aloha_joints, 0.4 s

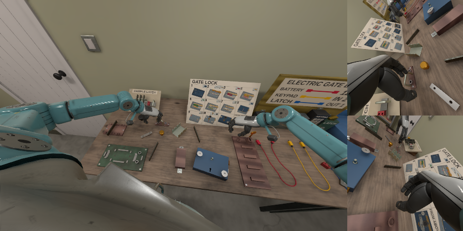R joints 68 23 -76 57 99 -56 -55, 559 -106 100, 0 0 -100, 25 97 0, 27, tips 15 26 124, 21 68 125, 5 68 126. L joints 28 69 -46 106 65 -42 -18, 435 339 87, 10 16 -98, -69 72 4, 53, tips 15 -13 124, 21 -81 126, 4 -81 125. Torso joints 425. Base. Camera 104 35 619, 59 30 -75, 45 -89 0
[0.480, 1.199, -0.801, 1.858, 1.140, -0.729, -0.318, 0.55, 0.015, -0.013, 0.124, 0.021, -0.081, 0.126, 0.004, -0.081, 0.125, 1.191, 0.410, -1.332, 0.991, 1.736, -0.972, -0.962, 0.28, 0.015, 0.026, 0.124, 0.021, 0.068, 0.125, 0.005, 0.068, 0.126, 0.425, 0.000, 0.000, 0.000]

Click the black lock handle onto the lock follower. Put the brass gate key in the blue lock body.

[0.497, 1.198, -0.735, 1.438, 1.758, -0.764, -1.179, 0.55, 0.015, -0.013, 0.124, 0.021, -0.081, 0.126, 0.004, -0.081, 0.126, 1.209, 0.490, -1.364, 1.021, 1.646, -0.841, -0.675, 0.28, 0.015, 0.025, 0.125, 0.021, 0.068, 0.125, 0.005, 0.068, 0.126, 0.425, 0.000, 0.000, 0.000]
